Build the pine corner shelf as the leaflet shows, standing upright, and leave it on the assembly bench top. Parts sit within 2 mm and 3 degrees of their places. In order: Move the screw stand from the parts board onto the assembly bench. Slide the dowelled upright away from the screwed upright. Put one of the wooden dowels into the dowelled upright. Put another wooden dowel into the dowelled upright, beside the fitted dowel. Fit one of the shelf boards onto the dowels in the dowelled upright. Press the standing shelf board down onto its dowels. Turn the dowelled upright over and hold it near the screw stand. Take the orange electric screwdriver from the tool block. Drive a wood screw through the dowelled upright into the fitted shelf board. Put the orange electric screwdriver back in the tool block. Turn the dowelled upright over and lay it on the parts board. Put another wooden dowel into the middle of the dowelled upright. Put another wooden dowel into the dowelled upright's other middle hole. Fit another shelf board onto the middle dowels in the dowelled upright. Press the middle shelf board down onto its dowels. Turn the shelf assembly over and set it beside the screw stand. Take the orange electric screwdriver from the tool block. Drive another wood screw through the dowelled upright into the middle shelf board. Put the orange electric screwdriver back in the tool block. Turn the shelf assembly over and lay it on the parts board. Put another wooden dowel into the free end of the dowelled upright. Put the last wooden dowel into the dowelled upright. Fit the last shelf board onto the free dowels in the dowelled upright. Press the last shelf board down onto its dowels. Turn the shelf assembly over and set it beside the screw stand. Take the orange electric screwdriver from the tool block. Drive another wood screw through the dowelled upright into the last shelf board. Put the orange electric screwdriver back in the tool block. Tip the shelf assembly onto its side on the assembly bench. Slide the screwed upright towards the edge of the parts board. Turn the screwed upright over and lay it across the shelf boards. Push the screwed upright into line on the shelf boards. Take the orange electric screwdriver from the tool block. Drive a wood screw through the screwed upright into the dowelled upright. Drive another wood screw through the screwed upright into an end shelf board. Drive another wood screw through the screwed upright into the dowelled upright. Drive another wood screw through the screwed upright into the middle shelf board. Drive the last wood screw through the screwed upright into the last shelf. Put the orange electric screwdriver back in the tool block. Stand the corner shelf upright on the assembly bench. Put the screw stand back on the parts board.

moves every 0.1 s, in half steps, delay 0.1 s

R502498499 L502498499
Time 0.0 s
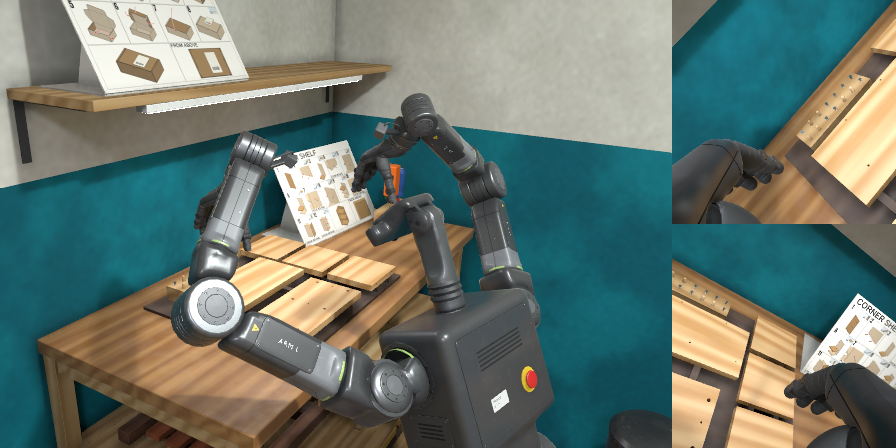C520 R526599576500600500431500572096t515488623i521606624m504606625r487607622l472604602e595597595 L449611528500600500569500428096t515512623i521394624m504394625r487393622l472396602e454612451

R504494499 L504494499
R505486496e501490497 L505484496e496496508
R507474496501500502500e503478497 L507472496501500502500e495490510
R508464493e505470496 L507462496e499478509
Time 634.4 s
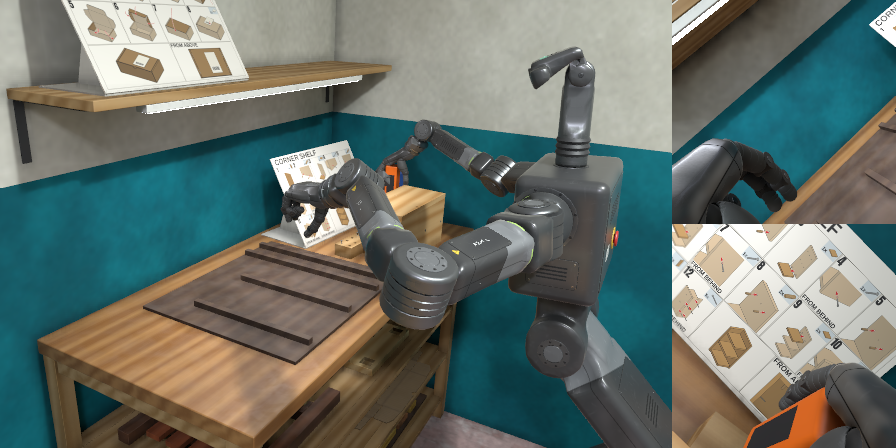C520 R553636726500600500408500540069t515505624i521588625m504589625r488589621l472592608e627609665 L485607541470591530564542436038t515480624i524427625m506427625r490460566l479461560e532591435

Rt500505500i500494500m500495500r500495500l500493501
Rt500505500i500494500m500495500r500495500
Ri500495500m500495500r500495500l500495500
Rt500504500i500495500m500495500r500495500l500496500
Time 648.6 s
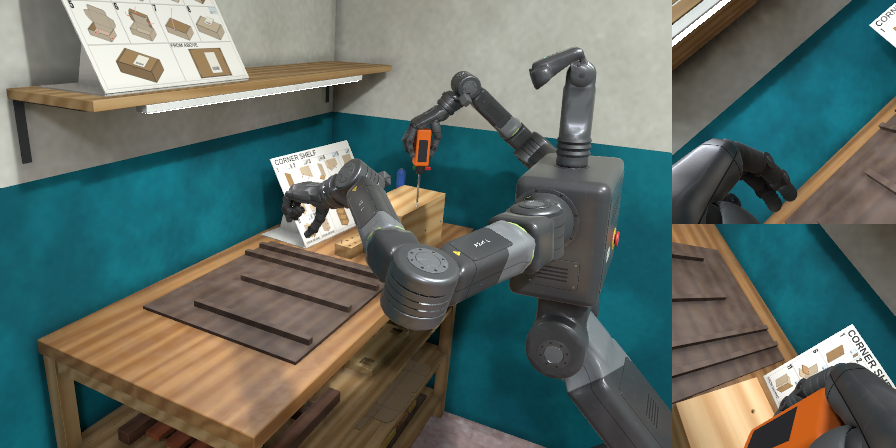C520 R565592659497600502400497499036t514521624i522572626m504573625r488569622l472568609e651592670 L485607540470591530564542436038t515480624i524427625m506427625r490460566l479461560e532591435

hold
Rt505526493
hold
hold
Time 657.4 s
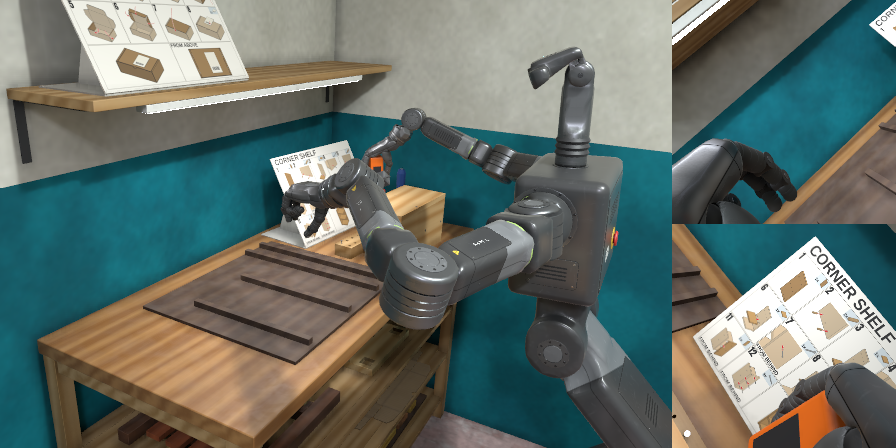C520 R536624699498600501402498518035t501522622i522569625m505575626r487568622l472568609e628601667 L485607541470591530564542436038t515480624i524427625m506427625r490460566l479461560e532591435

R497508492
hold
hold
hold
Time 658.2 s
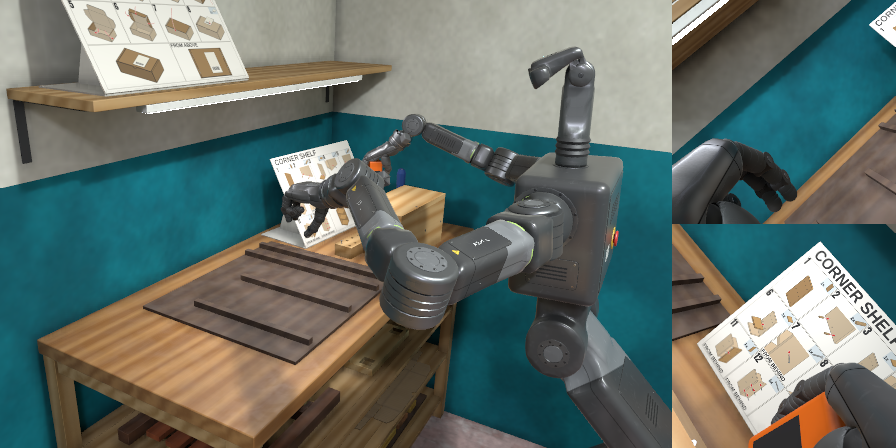C520 R535626698495600500402495517035t500522622i522568625m505575626r487568622l472568609e630603667 L485607541470591530564542436038t515480624i524427625m506427625r490460566l479461560e532591435

hold
R502506499
Rt506525494i499488497m500489497
hold
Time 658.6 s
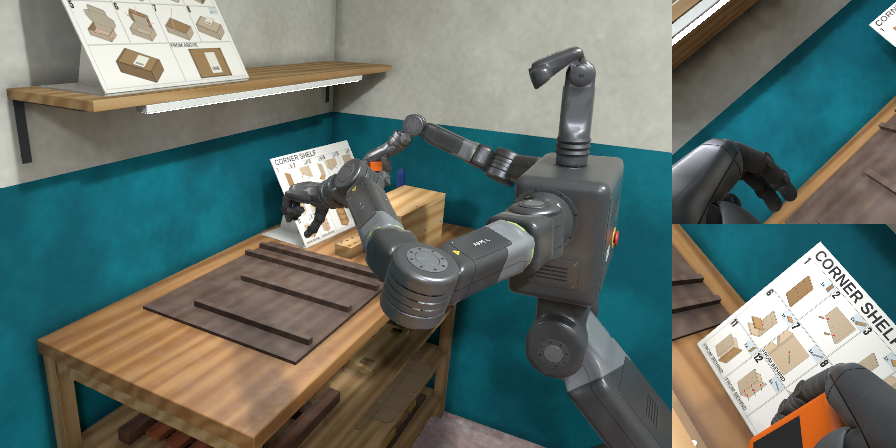C520 R535626698495600500402495517034t499522622i522568625m505575626r487569622l472568609e629603667 L485607541470591530564542436038t515480624i524427625m506427625r490460566l479461560e532591435

hold
R502488499
R502466499
R501448497
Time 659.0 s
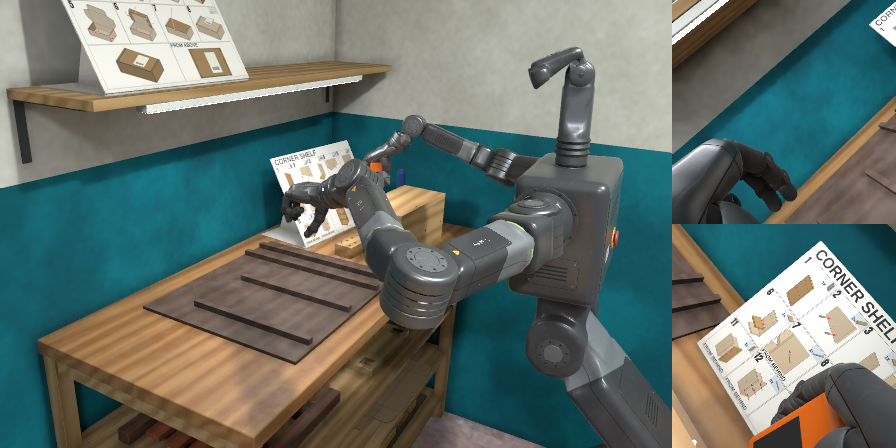C520 R535627698495600500402495517034t499522622i522568625m506575626r487569622l472568609e629603667 L484607541470591530564542436038t515480624i524427625m506427625r490460566l479461560e532591435

R503446497
R503450497t507525494i499488496
R502460499
R502474499
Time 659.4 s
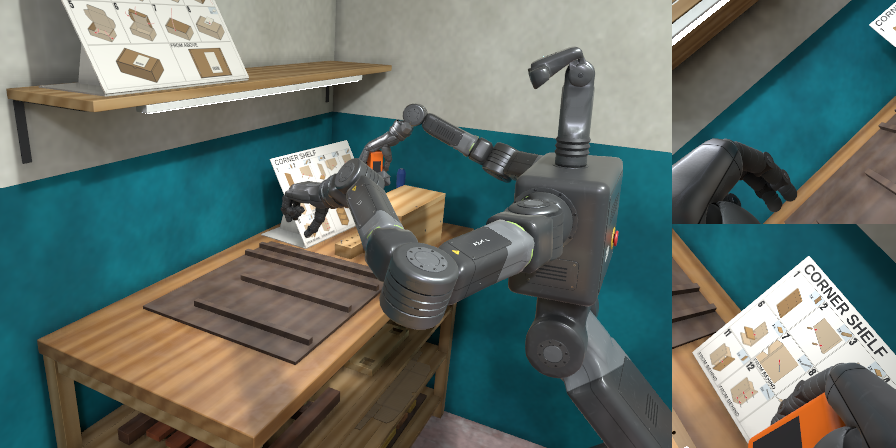C520 R535617698495600500402495517034t500522622i522568625m506575626r487569622l472568609e628599667 L485607541470591530564542436038t515480624i524427625m506427625r490460566l479461560e532591435

hold
hold
hold
R504510499
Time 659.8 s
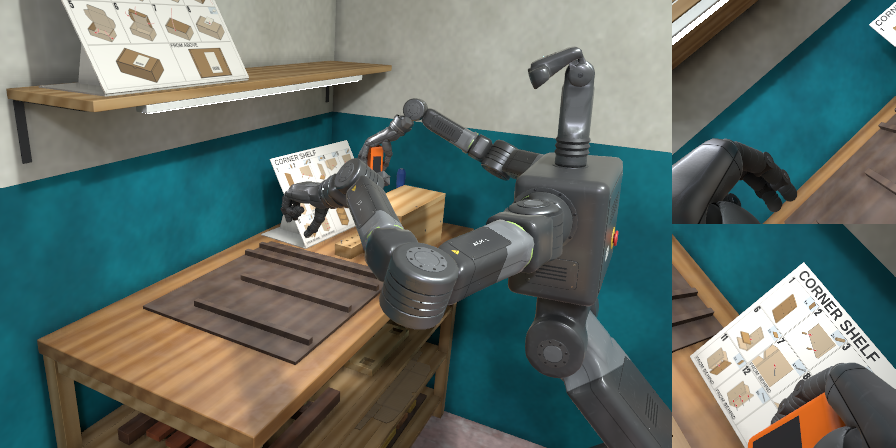C520 R535614698495600500402495517035t500522622i522568625m506575626r487569622l472568609e627597667 L485607541470591530564542436038t515480624i524427625m506427625r490460566l479461560e532591435

R504522501
R504528501t508526494r501497500
R504522501
R504512499
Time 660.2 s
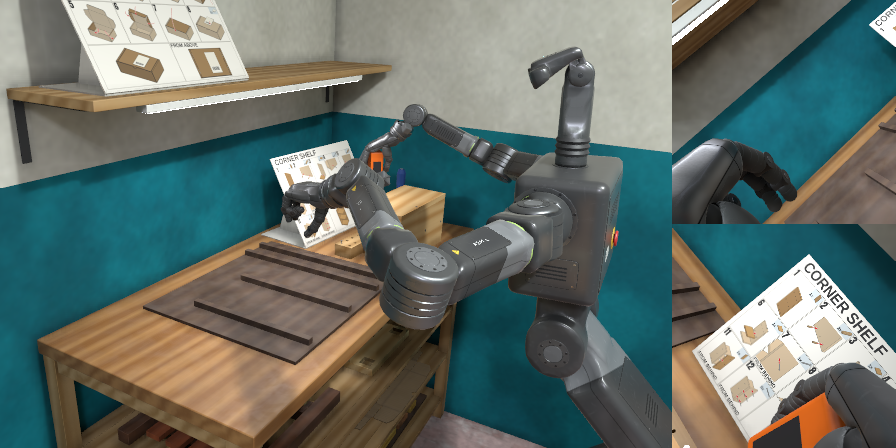C520 R535620698495600500402495517035t501522622i522568625m506575626r487569622l472568609e628600667 L485607541470591530564542436038t515480624i524427625m506427625r490460566l479461560e532591435

R501498497500500500500
R501494497
hold
R501498497
R501508497503500501500
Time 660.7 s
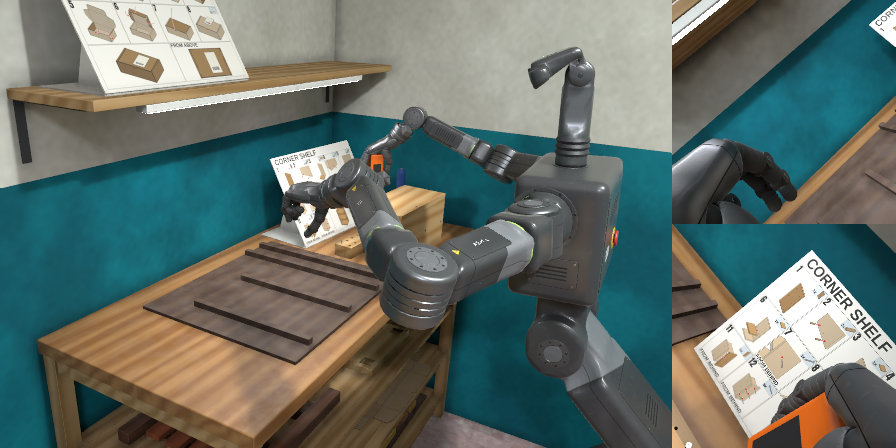C520 R536621698495600500402495517035t501522622i522568625m506575626r487568622l472568609e628601667 L485607541470591530564542436038t515480624i524427625m506427625r490460566l479461560e532591435

R501518496505500502500
R502522495
R501518496503500501500
R501510497
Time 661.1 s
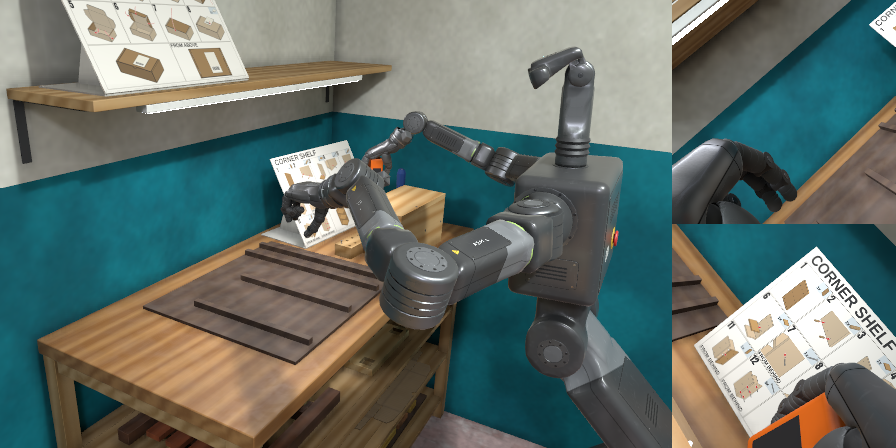C520 R535625698494600502402494517035t501522622i522568625m506575626r487568622l472568609e630603667 L485607541470591530564542436038t515480624i524427625m506427625r490460566l479461560e532591435

hold
hold
R502498499
R502502499
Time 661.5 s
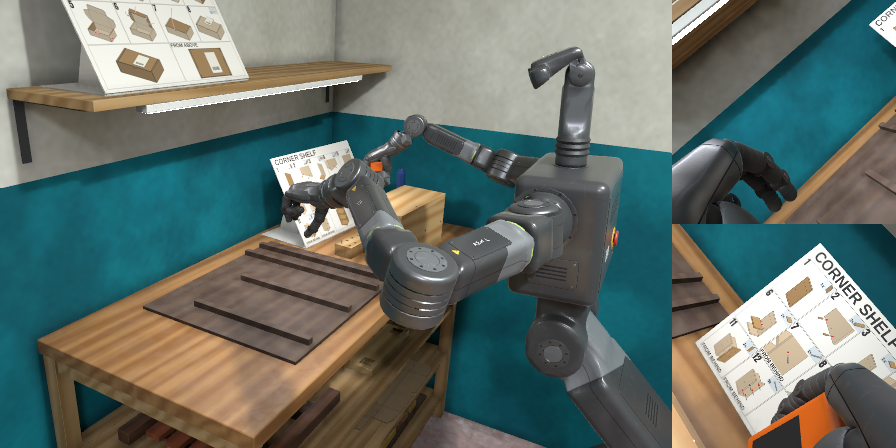C520 R535626698494600503402494517035t501522622i522568625m506575626r487568622l472568609e631604667 L485607541470591530564542436038t515480624i524427625m506427625r490460566l479461560e532591435

R501504497m499489497r501496499
R503506497
hold
R502504499500500500500
